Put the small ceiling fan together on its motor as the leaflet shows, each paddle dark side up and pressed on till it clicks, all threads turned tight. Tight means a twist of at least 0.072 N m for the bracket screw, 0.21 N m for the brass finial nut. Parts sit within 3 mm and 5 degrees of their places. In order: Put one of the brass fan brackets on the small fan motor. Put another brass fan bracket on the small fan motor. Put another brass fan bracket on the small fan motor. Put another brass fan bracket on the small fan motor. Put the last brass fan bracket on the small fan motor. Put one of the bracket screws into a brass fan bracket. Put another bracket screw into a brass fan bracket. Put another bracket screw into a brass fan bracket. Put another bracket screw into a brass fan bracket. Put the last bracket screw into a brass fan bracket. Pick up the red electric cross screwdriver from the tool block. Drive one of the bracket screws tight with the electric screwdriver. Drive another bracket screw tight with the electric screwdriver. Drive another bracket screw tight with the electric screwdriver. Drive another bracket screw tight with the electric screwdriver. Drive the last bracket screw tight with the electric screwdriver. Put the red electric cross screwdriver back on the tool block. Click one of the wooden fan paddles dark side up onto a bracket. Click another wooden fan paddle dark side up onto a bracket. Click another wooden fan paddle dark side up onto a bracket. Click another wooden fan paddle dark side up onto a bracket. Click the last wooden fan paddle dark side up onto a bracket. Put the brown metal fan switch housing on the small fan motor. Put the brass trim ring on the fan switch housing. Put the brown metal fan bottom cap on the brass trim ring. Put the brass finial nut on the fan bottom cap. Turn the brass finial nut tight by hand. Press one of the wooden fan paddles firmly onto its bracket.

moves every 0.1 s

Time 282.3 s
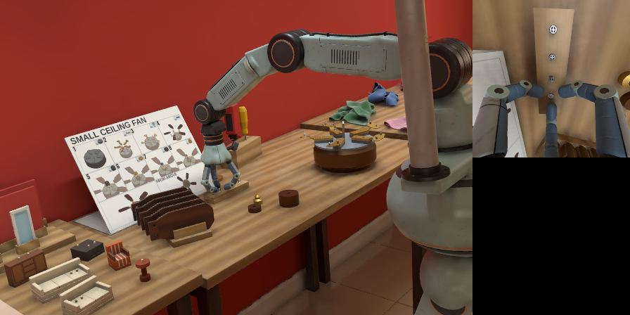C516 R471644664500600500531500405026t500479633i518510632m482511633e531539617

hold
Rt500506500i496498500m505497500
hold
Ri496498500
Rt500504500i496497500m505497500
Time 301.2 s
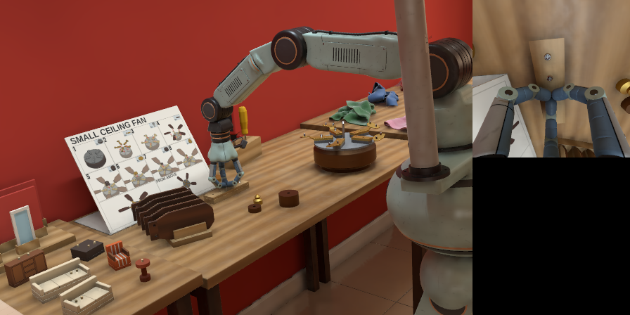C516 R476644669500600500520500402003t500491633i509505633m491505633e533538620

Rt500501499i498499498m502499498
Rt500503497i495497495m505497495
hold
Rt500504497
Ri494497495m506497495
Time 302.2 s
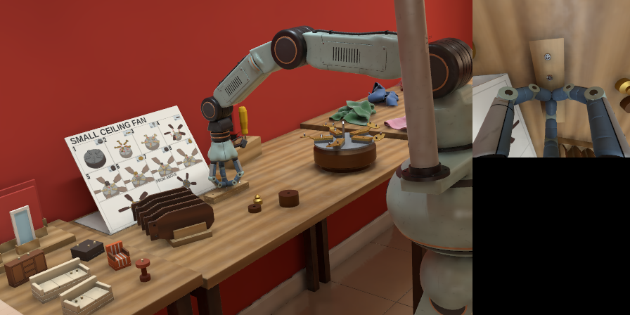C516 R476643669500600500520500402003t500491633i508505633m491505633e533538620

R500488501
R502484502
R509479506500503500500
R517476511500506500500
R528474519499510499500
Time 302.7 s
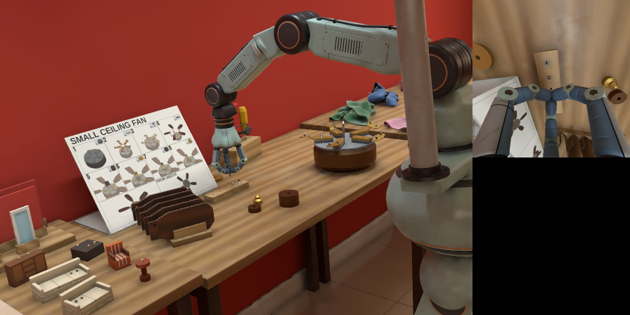C516 R481632673499600500514500401003t500491633i508505633m491505633e536529621

R538475524499513499500
R545476526500515500500
R550477527500516500500
R553480525499517499500
R555483522499517499500
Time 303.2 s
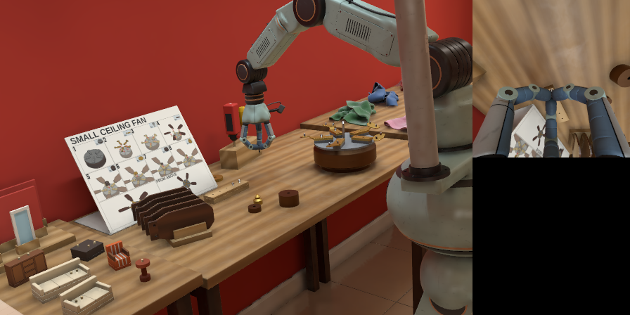C516 R507620687499600499484499401003t500491633i508505633m491505633e550513627

R557485519500518499500
R558487517500518499500
R559491513500518499500
R560493510500519499500
R560496506500519499500
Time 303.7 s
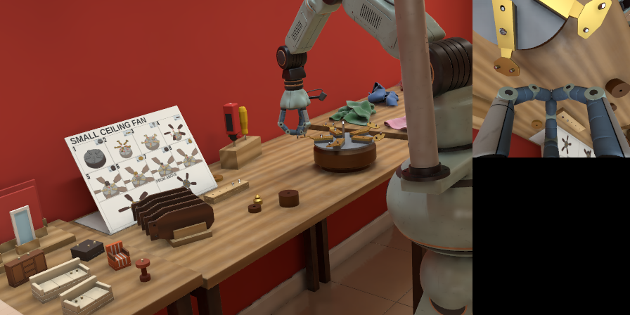C516 R540615695500600500451500413003t500491633i508505633m491505633e567501631

R561499503500519499500
R557503500500518499500
R551505498500516499500
R539506497500512499500
R527506497500509499500
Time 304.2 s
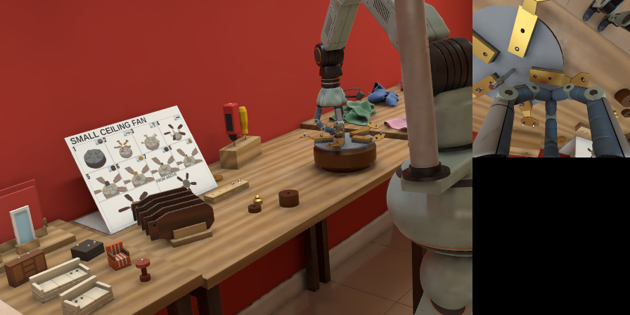C516 R567617695500600500428500431003t500491633i508505633m491505633e581495632

R514504498
hold
hold
hold
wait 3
R500501500
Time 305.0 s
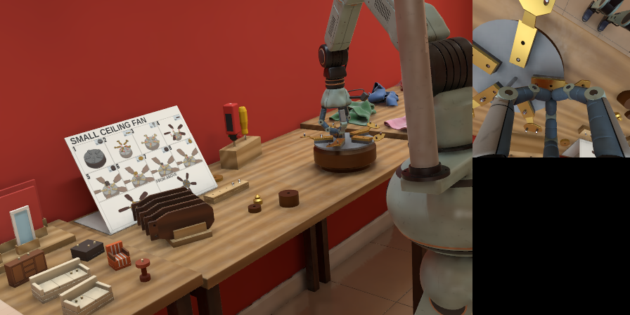C516 R569617695501600500426500433003t500491633i508505633m491505633e582495632

R501503501500501501500
R501504501
R500505501
R500505502
R500504502
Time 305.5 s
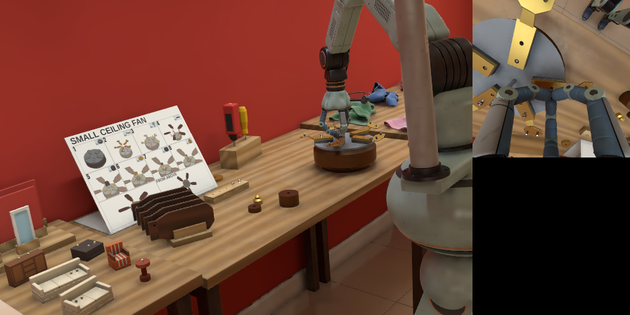C516 R569620695500600500426500433003t500491633i508505633m491505633e582496634

R500504501
R500504500t500506496i492495494
R500504500
R500505500
R500500500
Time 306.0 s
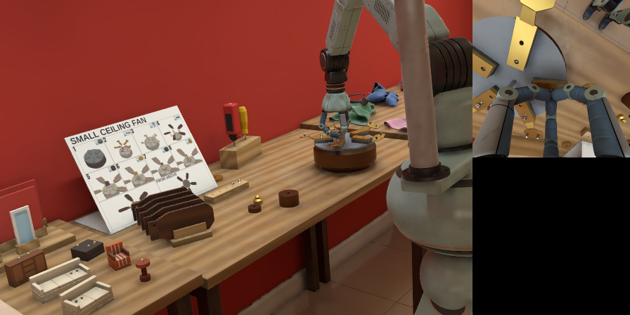C516 R569621695500600500426500433003t500491632i508505632m491505633e582497634

hold
hold
hold
hold
hold
R500498500
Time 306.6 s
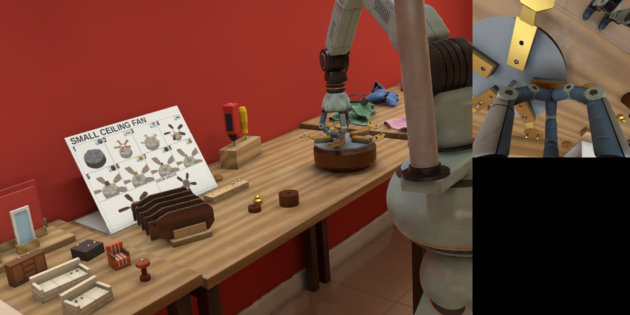C516 R569621695500600500426500433003t500491633i508505633m491505633e582497634

R500497500
R500495500
R500494500
R500495500
R500496500
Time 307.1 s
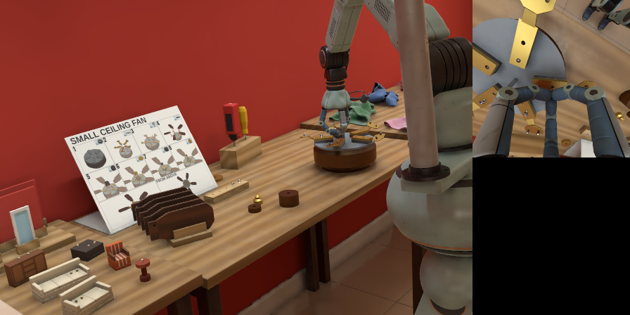C516 R569619695500600500426500433003t500491633i508505633m491505633e582496633

hold
R500499500
hold
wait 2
R500501500
R500503500
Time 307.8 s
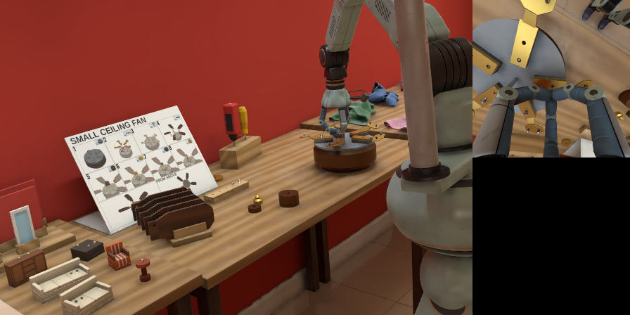C516 R569618695500600500426500433003t500491633i508505633m491505633e583496633

R500503500
R500503500
R501504500
R501504500
R500504501
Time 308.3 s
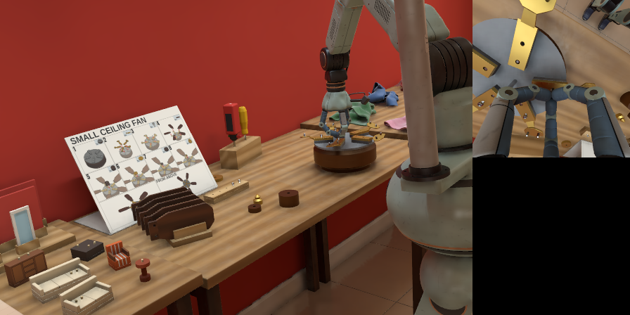C516 R569620695500600500426500433003t500491633i508505633m491505633e582497634

R500504500
R500504500
R500504500
R500500500
hold
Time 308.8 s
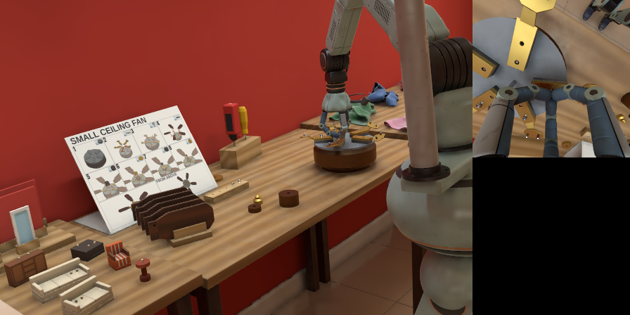C516 R569621696500600500426500433003t500491633i508505633m491505633e582497634

hold
hold
hold
hold
R500498500
R500497500
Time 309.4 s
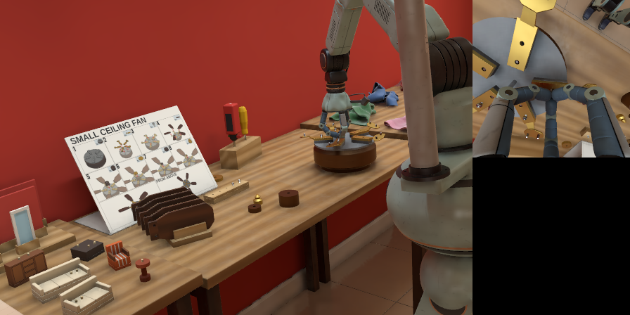C516 R569621696500600500426500433003t500491633i508505633m491505633e582497634

R500495500
R500494500
R500494500
R500496500
R500498500
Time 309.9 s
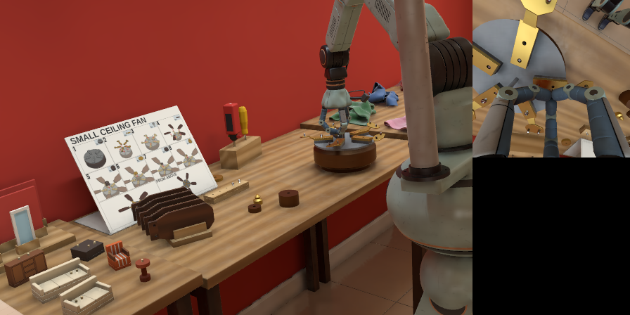C516 R569618695500600500426500433003t500491633i508505633m491505633e583496633

Rt500506495i493494494
hold
hold
hold
R500501500
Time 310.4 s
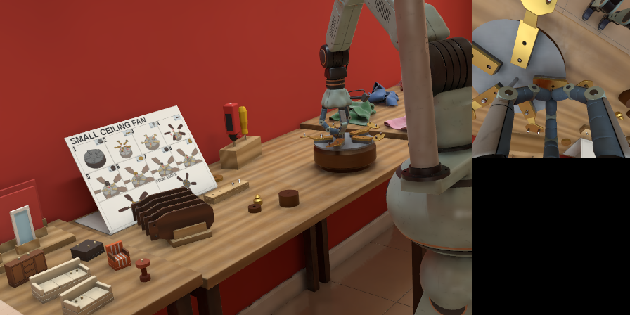C516 R569618695500600500426500433003t500491632i509505633m491505633e583496633

R500502500
R499503500500500499500
R499504499
R499504499
R500504500
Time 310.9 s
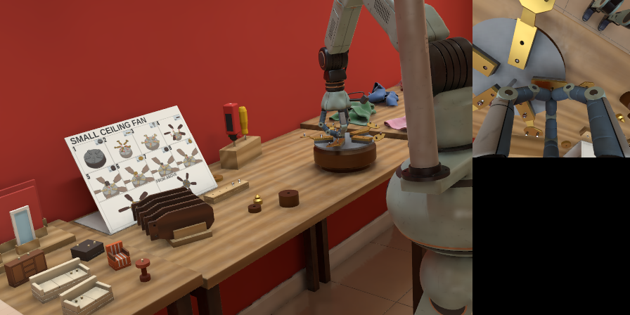C516 R569620695501600500426500433003t500491632i509505633m492505633e582496634

R500504500
R500504500
R500504500
R500504500
R500500500
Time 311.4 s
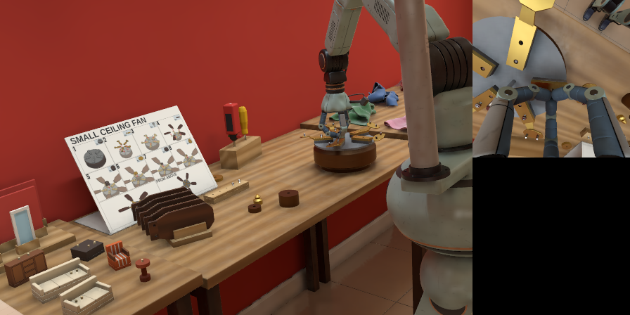C516 R569621695500600500426500433003t500491632i509505632m492505632e582497634

hold
R500500500
hold
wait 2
R500498500
R500496500
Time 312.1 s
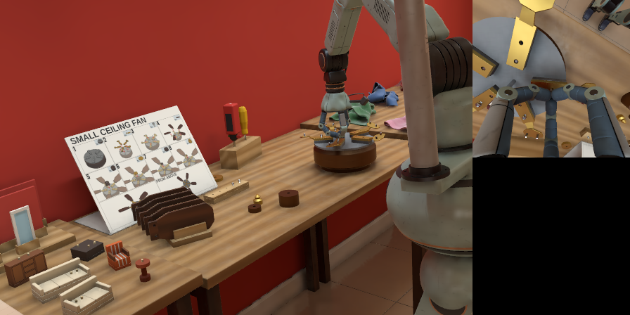C516 R569620695501600500426500433003t500491632i509505632m492505632e582497634

R500495500
R500494500
R500494500
R500496500
R500498500
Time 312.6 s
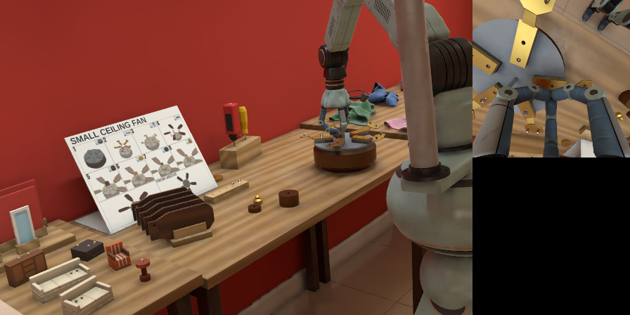C516 R569618695501600500426500433003t500491632i509505632m492505632e582495633

hold
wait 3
R500501500
R500502500
R500503499
R501504499
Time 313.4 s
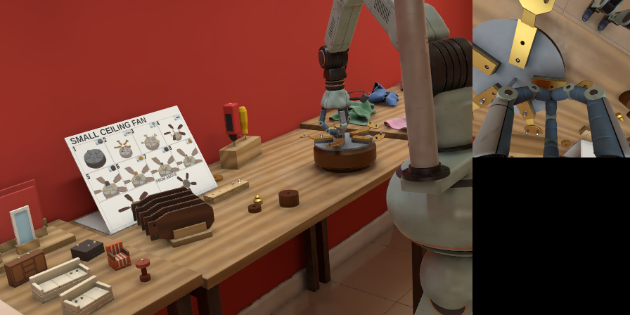C516 R569619695501600500426500433003t500491632i509505632m492505632e582496633

R501504499
R500504500
R500504500
R500504500
R500504499
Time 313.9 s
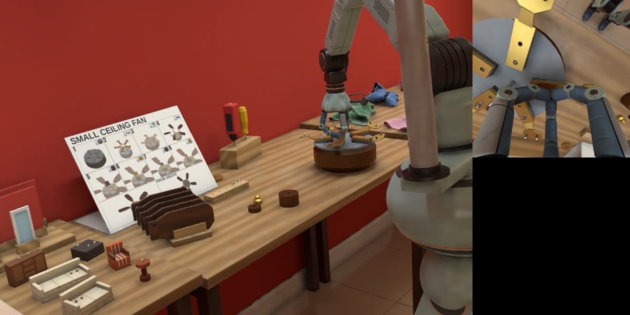C516 R569621695501600500426500433003t500491632i509505632m492505632e582497634

R500504500
R500504500
R500505500
hold
R501501500
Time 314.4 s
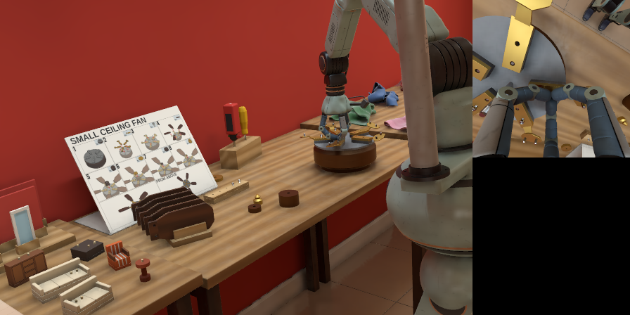C516 R569623695500600500426500433003t500491632i509504633m491505633e582498635

R500500500
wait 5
R501500500t500504498i495497497m505497497
Rt500501500i499499500m501499500
Rt500498500i502501500m499501500
Rt500496500i504502500m496502500
Rt500491500i507504500m493504500
Rt500492500i506504500m493504500
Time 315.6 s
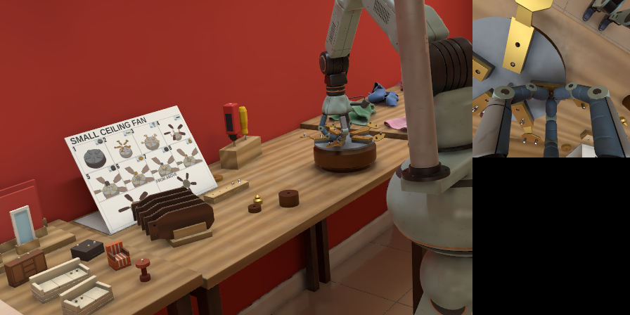C516 R569623695501600500426500433014t500485632i513507633m487508633e582498635

hold
Rm498501500
Ri501501500
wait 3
R499496500t500497501i502501500m498501500
R497492501500498501500
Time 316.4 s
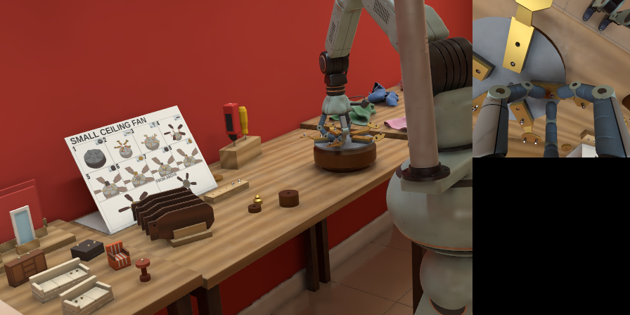C516 R569622695501600500426500433022t500481632i516509633m484509633e582498634

R489490502500495501500t500498500i502501500
R479491503500492500500
R465494504500487500500
R454498504499483500500
R447503502499481500500
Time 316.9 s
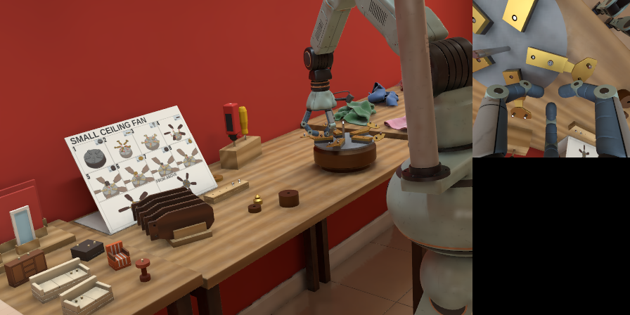C516 R555618696500600499440500420026t500479632i518510633m482510633e575499633

R444506500500479500500
R443508497500479501500
R445510494500480501500
R446511491500480501500
R445512488500480501500
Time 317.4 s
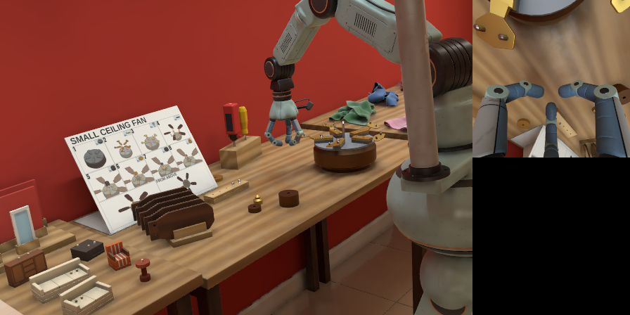C516 R524623694501600499475499403026t500479632i518510633m482510633e559511632

R446513485500480501500
R447515483501480501500
R449516480501481501500
R452516478500482501500
R456517477500483501500
